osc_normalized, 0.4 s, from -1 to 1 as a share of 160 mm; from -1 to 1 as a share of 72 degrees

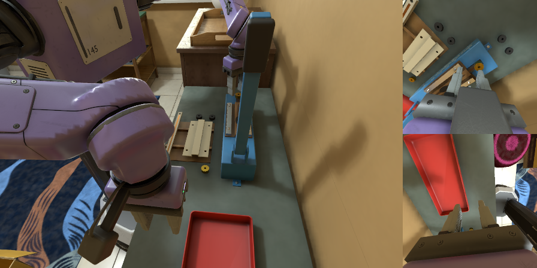R 486 -337 186, 0 0 -100, -96 -28 0, 40. L 457 201 131, 0 -1 -100, 55 83 -1, 35. Base. Camera 624 -451 524, -32 67 -67, 91 40 -4

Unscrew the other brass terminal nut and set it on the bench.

[0.000, 0.000, 0.000, 0.000, 0.000, 0.000, 0.15, 0.009, 0.083, -0.162, 0.000, 0.000, -0.061, 0.26, 0.000, 0.000, 0.000]
